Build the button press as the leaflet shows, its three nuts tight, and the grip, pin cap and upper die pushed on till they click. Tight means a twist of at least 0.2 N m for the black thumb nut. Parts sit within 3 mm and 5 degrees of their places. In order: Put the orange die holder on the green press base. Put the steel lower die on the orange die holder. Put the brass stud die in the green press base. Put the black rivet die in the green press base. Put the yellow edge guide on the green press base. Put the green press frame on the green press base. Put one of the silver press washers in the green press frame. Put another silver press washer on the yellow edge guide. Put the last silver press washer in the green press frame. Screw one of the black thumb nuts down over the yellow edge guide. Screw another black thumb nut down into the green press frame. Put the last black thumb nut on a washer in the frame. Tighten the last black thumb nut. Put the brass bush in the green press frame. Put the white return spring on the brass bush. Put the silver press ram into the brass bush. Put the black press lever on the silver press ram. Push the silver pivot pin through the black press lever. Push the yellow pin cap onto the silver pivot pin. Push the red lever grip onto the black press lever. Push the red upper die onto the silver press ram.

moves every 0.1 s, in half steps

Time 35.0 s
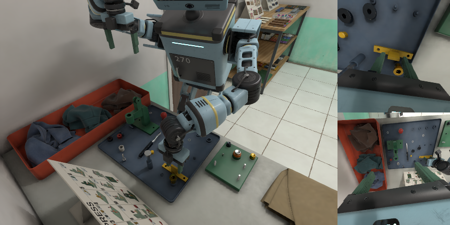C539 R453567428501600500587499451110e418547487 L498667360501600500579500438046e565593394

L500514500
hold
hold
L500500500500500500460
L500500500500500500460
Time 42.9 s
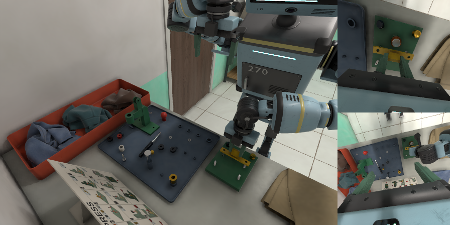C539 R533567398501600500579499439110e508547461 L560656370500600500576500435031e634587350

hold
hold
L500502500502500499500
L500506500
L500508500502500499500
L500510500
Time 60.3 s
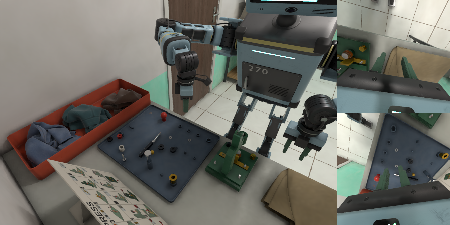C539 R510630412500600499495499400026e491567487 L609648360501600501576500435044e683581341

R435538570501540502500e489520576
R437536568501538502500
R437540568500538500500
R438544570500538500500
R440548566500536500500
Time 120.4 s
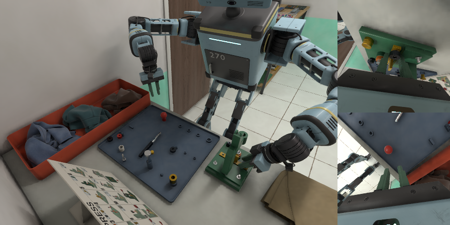C539 R476638453510599492406507466023e450573531 L566666365456583534440501420029e649591389

L500500487
L514500479
L520500474
L524498473e508494501
L523498484e510488500
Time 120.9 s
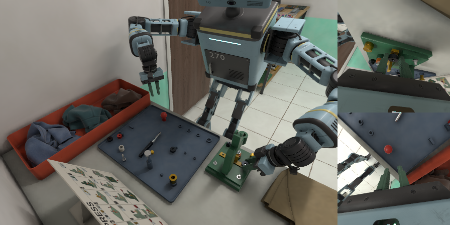C539 R476638453510599492406507466023e450573531 L570666362456582535439502421029e648592389

L517498499497500500508e518494503
L502498506e510498503
L487500506500496500500e497500500
L487500503500480500500e512496503
L494502502500462500500e533490507
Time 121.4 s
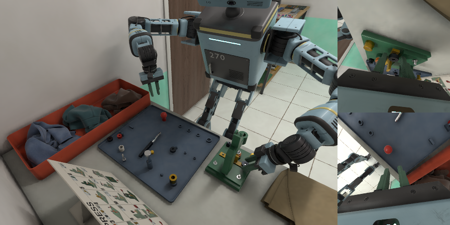C539 R476638453510599492406507466023e450573531 L570666362453583530448501414037e651591390

L500500500500444500500
L502500499500432500500
L503500500501438502500
L500500503501452502463e525478508
L498498501501472502500
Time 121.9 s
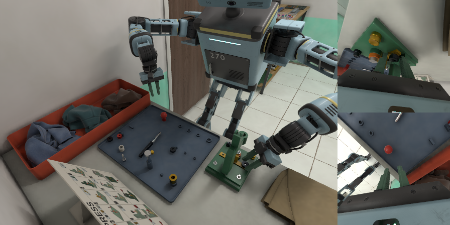C539 R476638453510599492406507466023e450573531 L570666362443582502497500400028e662586393

hold
hold
hold
hold
L501500502502514499500
L501500502502528499500
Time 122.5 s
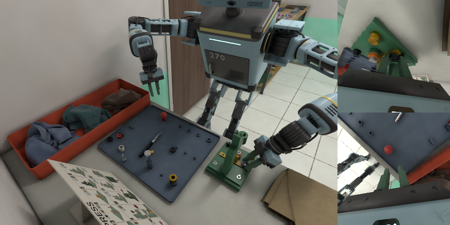C539 R476638453510599492406507466023e450573531 L570666362444583505492501400026e662586393

L500500500500534500500
L498500501500534500500
L498500501500534500500
L498500501500534500500e473506491
L498500501500536500500
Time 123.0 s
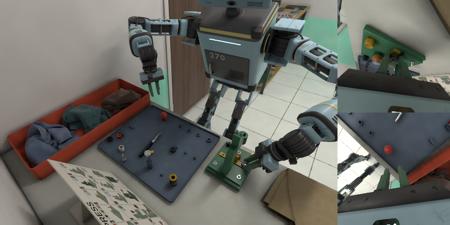C539 R476638453510599492406507466023e450573531 L570666362448582523461501408025e656589391

L498500501499534498500
L500500500500498500500
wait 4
L500500500500502500500
L500500500500504500500
hold
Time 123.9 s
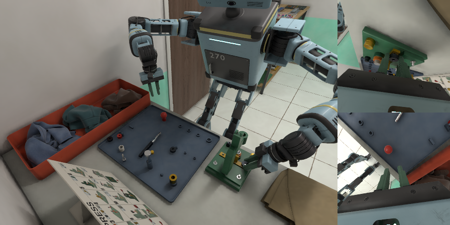C539 R476638453510599492406507466023e450573531 L570666362449582525457501410024e655590391

L500500500500504500500
hold
hold
L500500500500504500515
hold
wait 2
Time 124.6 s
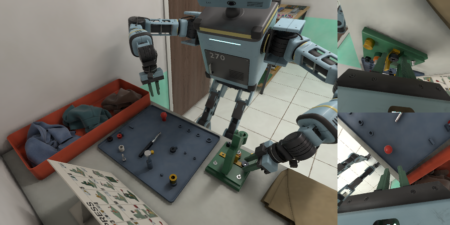C539 R476638453510599492406507466023e450573531 L570666362450582526456501410039e654590391

L503496500
L508490497
L515480496
L520470499
L525466518500498500500
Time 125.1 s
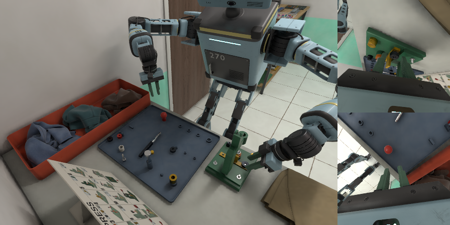C539 R476638453510599492406507466023e450573531 L573662362450582526456501410039e658588391

L526470548500496500500e553476519
L529478574502494499500
L527480591502494499500
L518484593500490500500
L501488584501484502500
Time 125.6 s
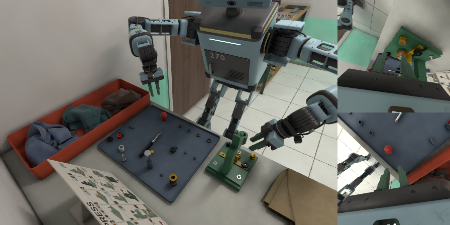C539 R476638453510599492406507466023e450573531 L579655382448583522462501408039e674584399

L475494568502478499500
L451496547502472499500
L436498536500466500500e461486477
L432500531500464500500e448490473
L430498528500464500500e443502471
